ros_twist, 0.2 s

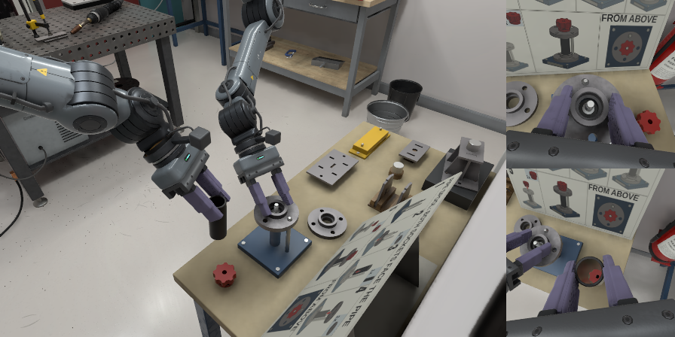R 463 -135 243, 52 27 -81, 48 -88 1, 33. L 483 11 147, 72 -19 -67, -25 -97 0, 47. Base. Camera 807 -398 689, -53 55 -64, 73 68 -1

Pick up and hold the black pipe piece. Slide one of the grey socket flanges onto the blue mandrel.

right_twist: {linear: {x: 0.000, y: 0.000, z: 0.000}, angular: {x: 0.00, y: 0.00, z: 0.00}}
right_gripper: {position: 0.000}
left_twist: {linear: {x: 0.004, y: 0.001, z: -0.027}, angular: {x: 0.00, y: 0.00, z: 0.00}}
left_gripper: {position: 0.037}
cmd_vel: {linear: {x: 0.000, y: 0.000}, angular: {z: 0.00}}
